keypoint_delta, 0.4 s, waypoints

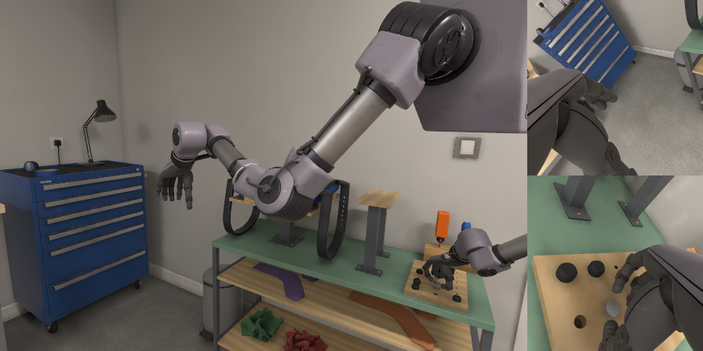R 608 526 908, 1 100 -1, -12 1 99, 20, tips 15 22 109, 23 71 110, 5 43 74, -11 40 66, -27 38 60. L -239 226 831, 0 100 0, 58 0 -81, 96, tips 15 12 123, 26 -105 124, 5 -106 125, -16 -106 122, -40 -102 103. Base. Camera 1263, 0 17 99, 100 -2 0

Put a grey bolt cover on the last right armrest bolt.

R507518512501500499497499507t500500500i500500500m500500500r500500500l500500499 L500500500t500500500 B500500500
